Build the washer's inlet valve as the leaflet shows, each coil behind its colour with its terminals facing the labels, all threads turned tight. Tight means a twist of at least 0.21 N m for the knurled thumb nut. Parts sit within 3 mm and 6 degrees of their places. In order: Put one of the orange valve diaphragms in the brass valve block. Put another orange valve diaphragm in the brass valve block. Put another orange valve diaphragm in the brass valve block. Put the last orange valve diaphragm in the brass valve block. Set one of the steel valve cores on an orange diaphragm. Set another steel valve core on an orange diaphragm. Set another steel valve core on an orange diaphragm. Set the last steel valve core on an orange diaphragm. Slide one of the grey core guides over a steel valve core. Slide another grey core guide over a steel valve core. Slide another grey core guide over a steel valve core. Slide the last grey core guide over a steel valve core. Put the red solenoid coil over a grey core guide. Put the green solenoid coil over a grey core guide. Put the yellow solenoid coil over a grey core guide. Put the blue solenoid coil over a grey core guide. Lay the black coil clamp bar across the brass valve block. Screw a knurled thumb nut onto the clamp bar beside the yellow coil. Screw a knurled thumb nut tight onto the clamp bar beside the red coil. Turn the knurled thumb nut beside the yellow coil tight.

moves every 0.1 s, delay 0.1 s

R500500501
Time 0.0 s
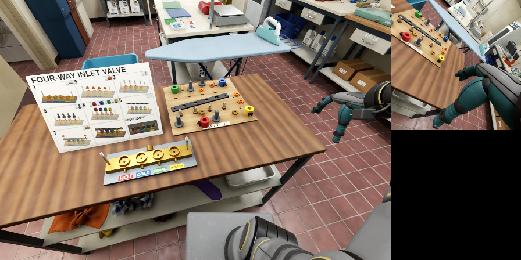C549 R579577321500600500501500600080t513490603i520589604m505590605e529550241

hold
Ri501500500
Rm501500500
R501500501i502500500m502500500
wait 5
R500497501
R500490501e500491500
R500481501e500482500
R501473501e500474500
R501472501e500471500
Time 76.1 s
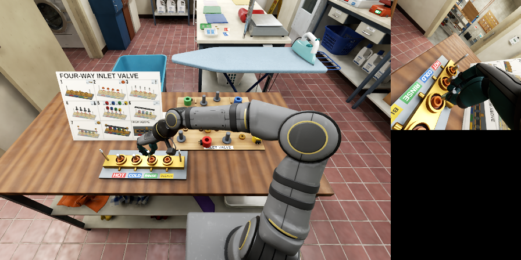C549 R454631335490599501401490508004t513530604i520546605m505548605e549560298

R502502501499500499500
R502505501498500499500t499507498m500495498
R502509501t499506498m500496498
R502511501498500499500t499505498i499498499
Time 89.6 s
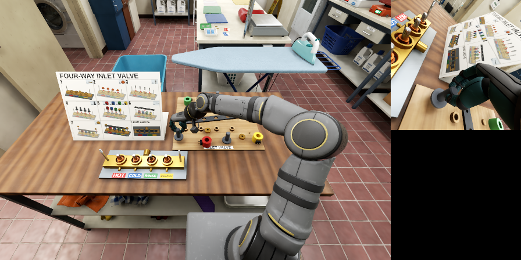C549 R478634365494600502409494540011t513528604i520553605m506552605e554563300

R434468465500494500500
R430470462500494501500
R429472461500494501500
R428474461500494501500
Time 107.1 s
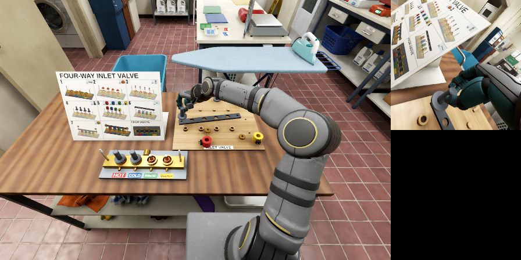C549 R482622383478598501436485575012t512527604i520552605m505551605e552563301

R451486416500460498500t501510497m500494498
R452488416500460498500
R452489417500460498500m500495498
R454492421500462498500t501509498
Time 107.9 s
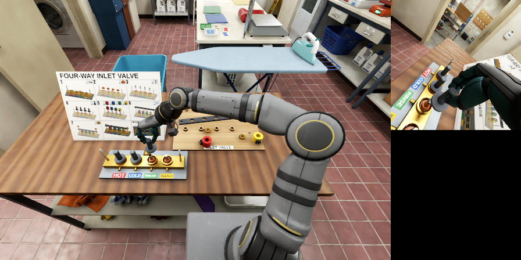C549 R455618338487599489401488512012t512526604i520551605m506551605e554564301

Rt500506498i500498499
Rt501505498
Rt501505499
R501500500t501508498i499497499m500496498
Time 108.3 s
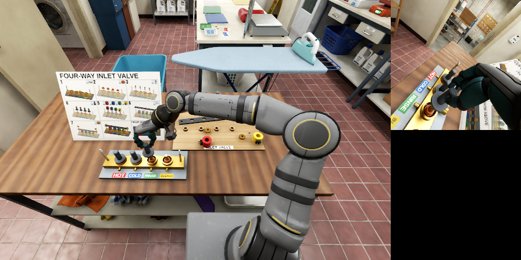C549 R454619335488599489401488508013t512526604i520551605m505551606e553565303

Rt501513496i499494498m500494497
R501502500502500500500t501516495i499493498m500493497
R502505500503500500500t501515495
R502510500
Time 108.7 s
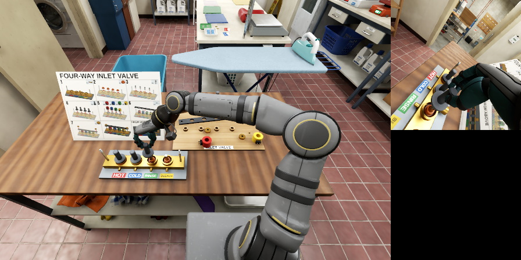C549 R454619335488599489401488508011t512527604i520551605m505551605e553565303

R501514500502500500500t501513496
R501519501t501512496i499494498
R501523501m500494497
R501525501t501511497i499495499m500494498
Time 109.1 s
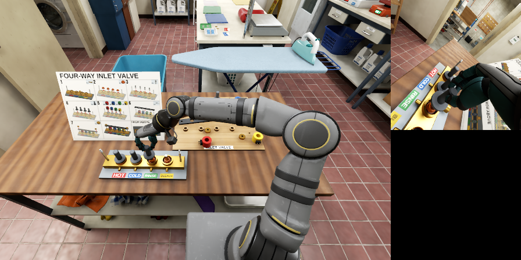C549 R454624335488599491401488508011t512527604i520551605m505551605e553565303

R501524500t501510497m500495498
R500517500
R501510500t501509497i499496498
Rt501508498m500496498
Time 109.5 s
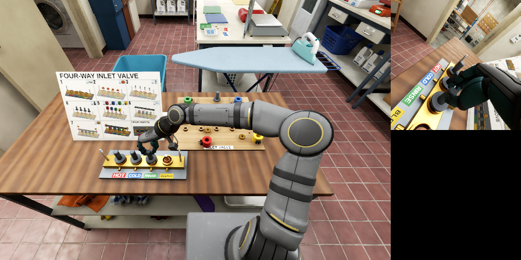C549 R454631335488599491401488508011t512527604i520551605m505551605e553567305

R501501500t501507499i499497499
Rt501508498i499496499
Rt501512496i499494498m500494497
Rt501509497i499496498m500496498
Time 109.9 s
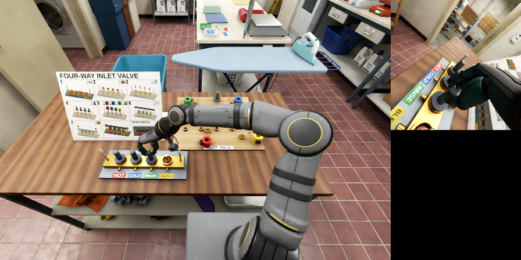C549 R454631335488599491401488508011t512527604i520551605m506551605e553567305

Rt500503500i500499500m500498500
R500499500t500499500i500501500m500501500
Rt500498500i500502500m500501500
Rt500498500i500502500m500502500
R501499500t500497500i500503500m500503500
R501497501t500495500i500506500m500507500
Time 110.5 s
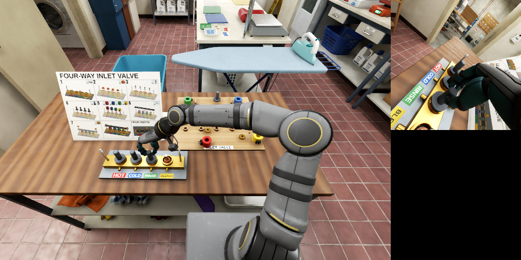C549 R454631335488599491401488508016t512524604i520553605m506553605e553567305

R503488502500501500500t500490500i500511500m500511500
R506478508499504501500m500510500
R518475524498513501500
R532478543496523502500
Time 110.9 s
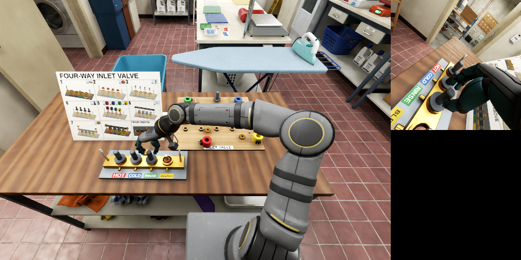C549 R455629336488599492401488509033t512517605i520562605m506562605e554567304

R544486559495531503500
R551492568495535504500t501499500
R554496572495537504500
R555498573495538504500
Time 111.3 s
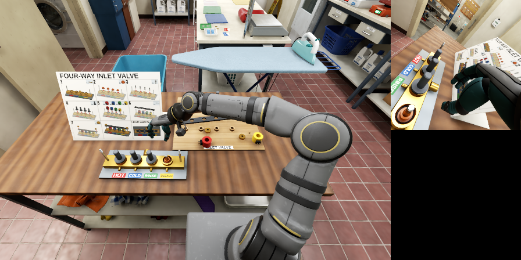C549 R465623350482598491407487535038t512514604i520565605m506565605e558564300

R555500573496538505500
R555501572497538505500
R555503572498538506500
R555504572498539506500
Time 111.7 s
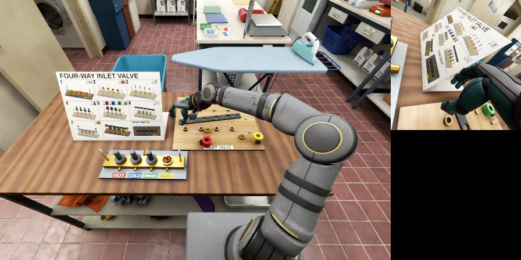C549 R481623373475597495429485569038t513514604i520565605m506565605e559563298

R554506572498539506500
R554507572499539506500
R553508572500538506500
R553509571501538506500
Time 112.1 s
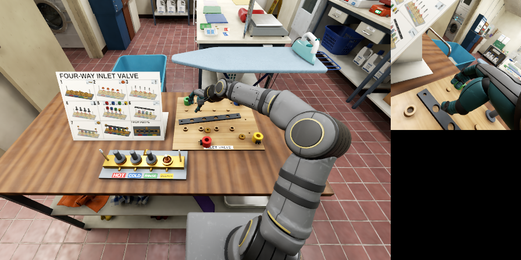C549 R498625395468595503463484592038t513514604i520565605m506565605e555565301

R553510571502538506500
R552512571502538506500
R551513569503538506500
R547514565503536505500
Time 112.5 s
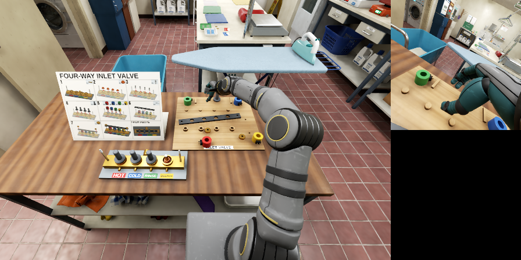C549 R514628417465592517503483598038t513514604i520565605m506565605e548570309

R536516552503529503500
R524518537503521502500
R512515521
hold
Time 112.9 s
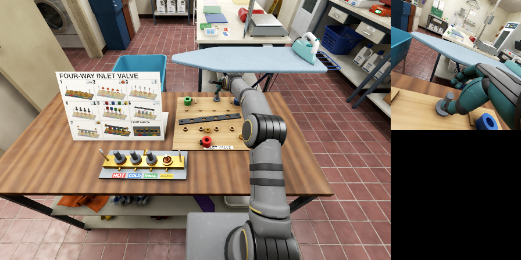C549 R528632435469590530536482592038t513514604i520565605m506565605e539583318

hold
hold
hold
hold
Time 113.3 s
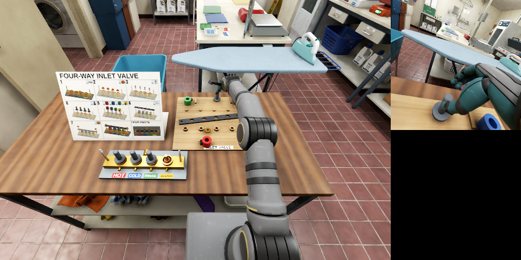C549 R529635437470590533540481589038t513514604i520565605m506565605e538586320

hold
hold
R500500499
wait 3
R500505500t500503500i500497500m500497500
R500510500500501500500t500509500i500492500m500491500
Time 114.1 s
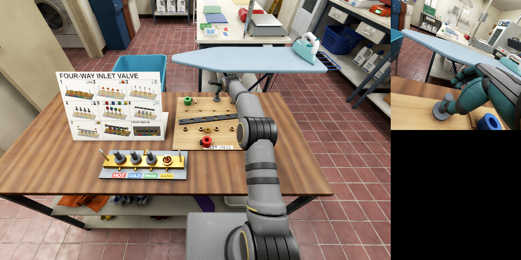C549 R529635437470590533540481589038t513514604i520565605m506565605e537586320

R500514500t500512500i500488500m500488500
R500514500t500511500i500489500m500489500
Rt500504499i499498500m499498499
Rt499500500i500499500m500498500
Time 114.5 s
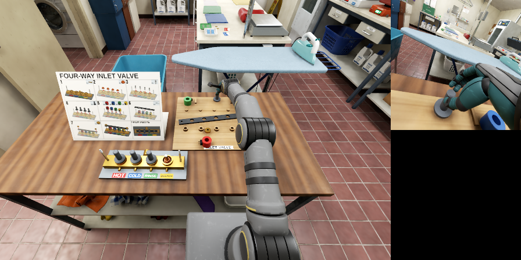C549 R529638437470590533541481589018t513524605i520554605m506554606e537587321

Rt500502499i499498499m500497499
Rt500508498i499494499m500493499
Rt501515496i499492498m499492497
Rt501515495i499493498m499492497
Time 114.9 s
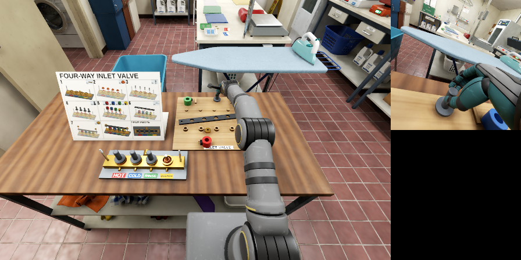C549 R529640437470590533541481589014t513525604i520552605m506552605e537587321

R501500500i499493498
R501498499t501514495m500491496
R499489496500497500500
R496479490500493500500
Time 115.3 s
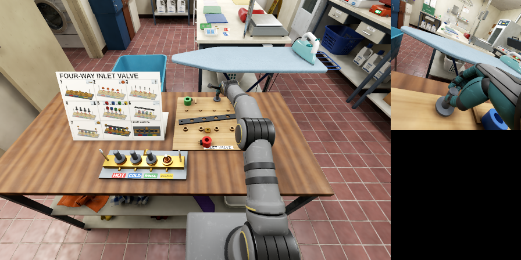C549 R529640437470590533541481589011t513527604i520550605m505552605e537587321

R487474475499483500500
R478474458499472499500
R468476443498463498500
R462476435499457497500e558473468
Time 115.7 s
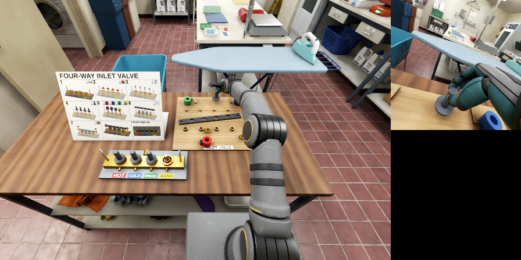C549 R526634431467590528530482594011t513527604i520550605m506552605e542580317

R458476431499454497500
R458476430500453497500
R458478429500453497500
R458480429500453498500
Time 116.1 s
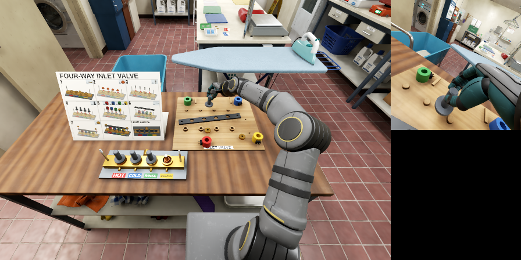C549 R514628411461592510486483597011t513527604i520550605m506552605e558573308

R458482429500453498500
R458484429500453498500
R458485428501453498500
R458487428501453498500
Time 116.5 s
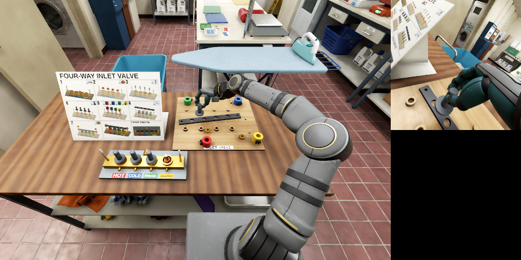C549 R501623389464593492441484579011t513527604i520550605m506552605e566573303

R458488428501453498500
R458490428501453498500t500514496
R458491427501453498500
R458492427501454498500
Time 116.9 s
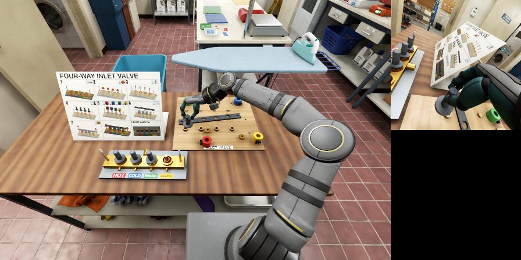C549 R488619367474594478411485542011t513527604i520550605m506552605e567574304

R459494428502455498500e481507516
R461496432502458499500t500513496m499492497
R468502445501465499500t500512496i500496499m499493497
R477507460501475500500t500511496
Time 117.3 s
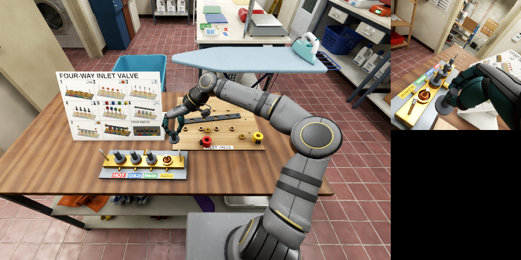C549 R475617345488595472401487496011t513526604i519550605m506551605e562575308

R487508477500485500500
Rt500510497
Rt500511496
R500501499t500513496i499495498m500492497
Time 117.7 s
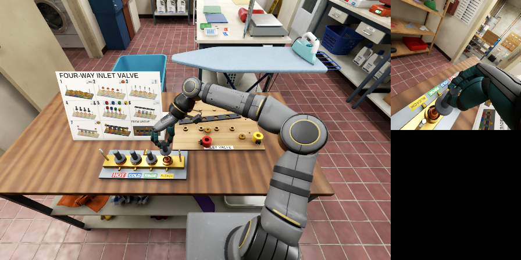C549 R470619335495595471404487475011t513526604i520549605m505552605e558577311

hold
Rt500514495i499494498m500491496
Rt501515495
R501502500497500500500
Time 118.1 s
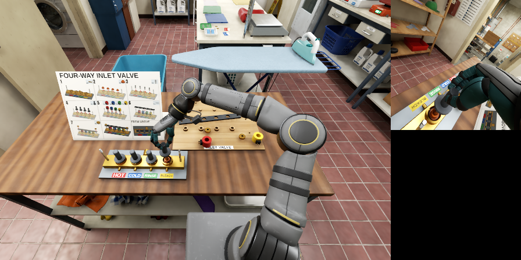C549 R469619335495595470404487474011t512527604i520549605m505552605e558577311

R502505500495500501500i499495498
R501508500495500501500
R501510500t501514496i499496499
R501514500
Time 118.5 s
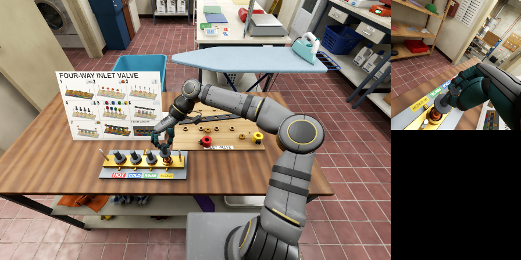C549 R470621335495594467404486474010t512527604i520548604m505552605e558578312

R501517500
R501520500t501512496m500492497
R501520500t501510497i499497499m500493498
R501520500t500508498i499498499m500494498
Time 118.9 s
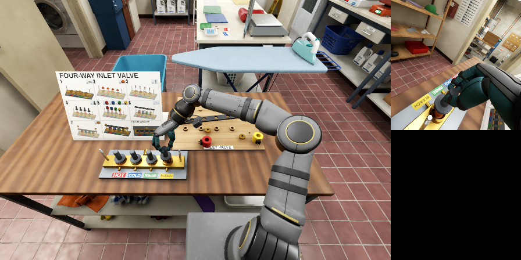C549 R470625335494594466404485475011t512527604i520549605m506552605e559580313

R501519500t500507498i499499499m499495498
Rt500506498
R500507500
Rt501508498m500494498
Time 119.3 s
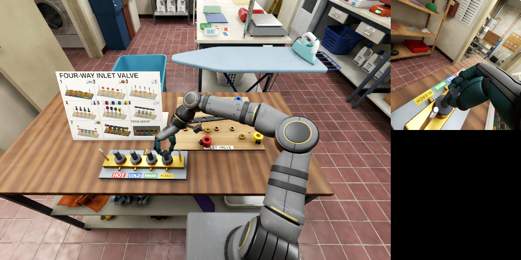C549 R470631335494594466404485475012t512526604i520550605m505552605e559582314

Rt501512497i499495499m500492497
R501501500t501515495i499494498m500491496
hold
Rt500511497i499496499m499493498
Rt500503499i500499500m500498499
R501500500t500499500i500501500m500501500
Rt500498500i500502500m500501500
Rt500498500i500502500m500502500
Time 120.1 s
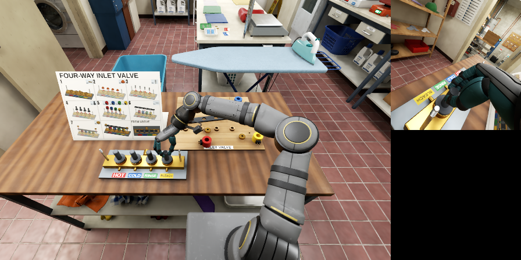C549 R470632335494594466404485475013t513526604i520550605m506552605e559582314

Rt500497500i500503500m500502500
R500497500t500494500i500507500m500507500
R500487500t500489500i500513500m500511500
R501474501500501500500t500485500i500517500m500515500
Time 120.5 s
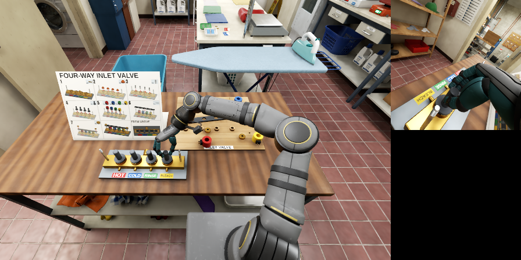C549 R470632335494594466404485475019t513522604i520553605m506555605e559582314

R508461505501505500500t500482500i500519500m500517499
R517455510503511500500t500487500i500514500m500513500
R532466519507522499500
R546484527510532498500e539473455
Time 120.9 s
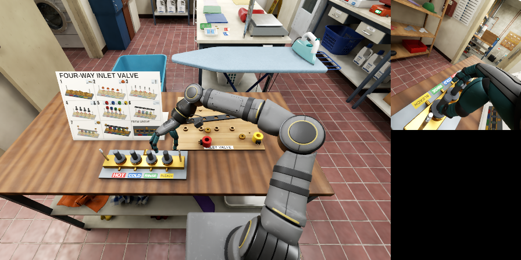C549 R471622336493594467403485478056t513505604i520574605m506574605e560578311

R556504533512540496500e541474447
R560516536513544495500
R561523537512545493500
R560527537512545492500
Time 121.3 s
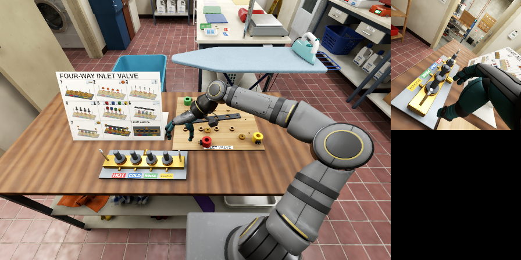C549 R485620345487597482402489513062t513502604i520576605m506576605e571570297

R556532535510544491500
R550537532509542490500
R537538524507532492500
R525536516505521494500
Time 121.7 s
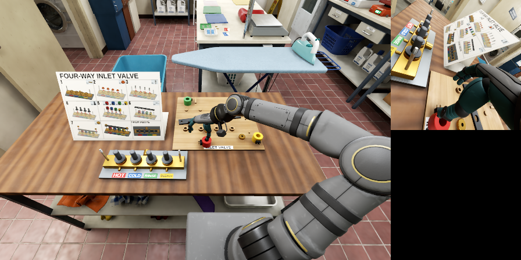C549 R503630357491600498417493556062t513502604i520576605m506576605e571561283

R513525508
R506515503501505498500
hold
hold
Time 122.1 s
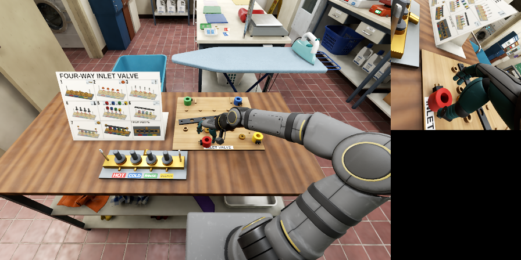C549 R509639360496600504429495570062t513502604i520577605m506576605e566558282

R500500500
hold
R500500500t500504500i500496500m500497500
R501506500t500510500i500491500m500492500
R501511500t500514500i500487500m500488500
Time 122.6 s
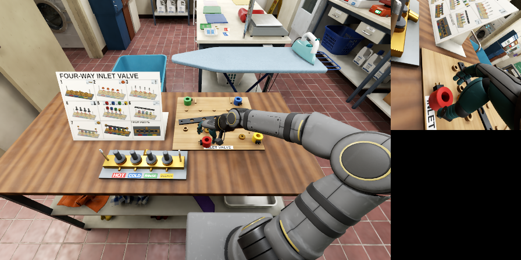C549 R509639360497600504429495570061t513502604i520576605m506576606e566558282

R502515500500499501500i500489500m500488500
R501515500t500506500i500497500m500498499
R501511500t500499500i500499500m500498500
R501506500500500500500t499500500i500499500m500498500
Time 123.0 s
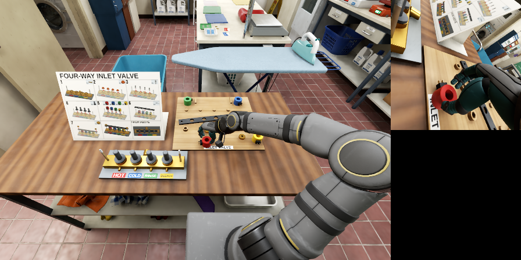C549 R510643360496600504429495570036t513515604i520564605m506564605e567559284

Rt500506499i500495499m499494499
Rt500508499
Rt501510499i499495500m500494499
Rt501511499m500494499
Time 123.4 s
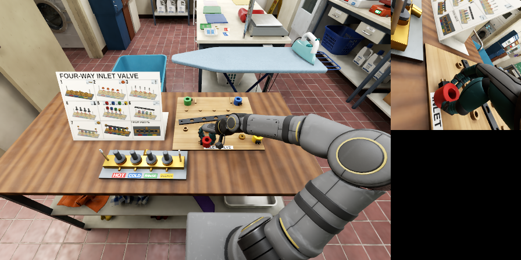C549 R510645360496600504429495570036t513514604i520563605m505564605e567559284

Rt501512499i499495500
R500498500t501514498i500493499m500492498
R498489500500498500500t501515497i500492498m500491498
R494478498500494500500t501515497
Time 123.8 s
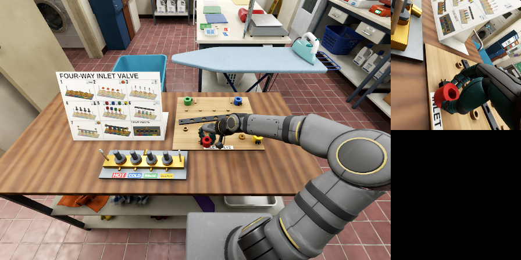C549 R510644360496600504429495570035t513515605i520563606m505563605e567559284

R481468493500484500500t501514497i499493499m500492498
R468464487500472500500t501511498i499495499m500493498
R457463482500463500500t500510499i499496500m500494499
R451463479500457500500t500509499m500495499
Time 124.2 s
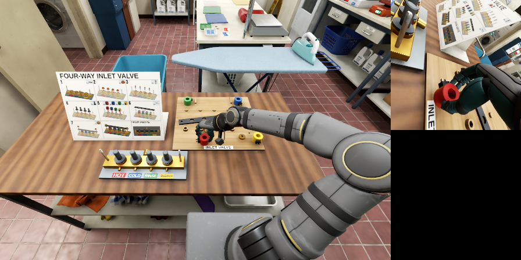C549 R505637359496600503421495561035t513515605i520562605m505563605e569560283

R448463477500455500500t500509499
R446464477500455501500t500508499i499497499m500496499
R445465477500455501500t500506499i499498499
R444467476499455501500t500505499m500497499
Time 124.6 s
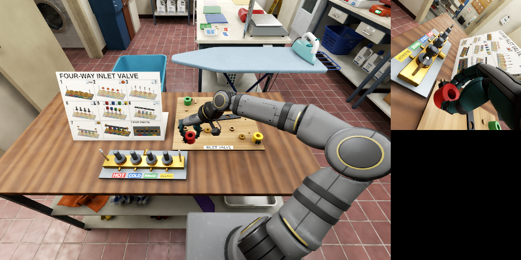C549 R490626352495600501402495519036t513514605i520562606m505563606e570566293

R443473475500454500500
R441480474500454500500t500510499i500496500m500495499
R441488474500455500500t501515497i500494499m500493498
R443496475499458500500t501519496i499492499m500491498
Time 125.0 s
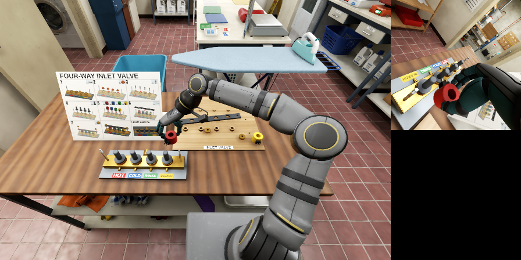C549 R472617345495600499404495471036t513513605i520562605m505563606e560572307

R453504479499466500500t501517497
R466510484500476500500t501514498i499493499m500492498
R481510491500486501500t500512498i499494499m500493498
R491506495t500510498i499496499m500494498
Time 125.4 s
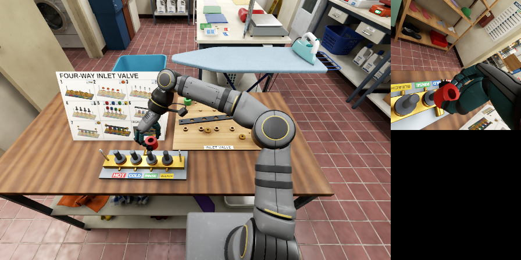C549 R457617338496600496423495437035t513515604i520562605m506563606e542579316

Rt500508499m500495499
Rt500506499i500497500m500496499
R501499500t500508499
Rt500511499i500496500m500495499
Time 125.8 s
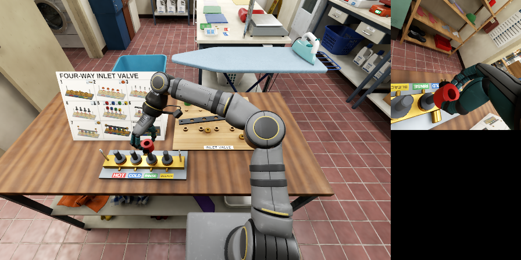C549 R454619337496600496427494432036t513514605i520562605m506563606e539580317

Rt500510499i499496499
Rt500509499
Rt500507499i499497499m500496499
R502499501t500505499i500498500
